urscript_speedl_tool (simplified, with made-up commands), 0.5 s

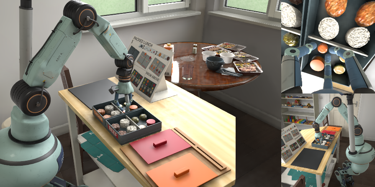R -86 717 1241, -2 98 -17, -33 16 93, 30, tips 0 -43 147, 11 5 147, -12 6 147. Base. Camera 752, 0 45 89, 100 0 0

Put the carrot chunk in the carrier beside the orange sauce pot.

speedl(in_tool([0.000, 0.000, -0.001, 0.00, 0.00, 0.00]), a=5)
rq_move(210)
set_thumb([0.000, 0.007, 0.000])
set_index([-0.011, 0.000, 0.001])
set_middle([0.006, -0.002, 0.000])
set_base([0.000, 0.000, 0.000])
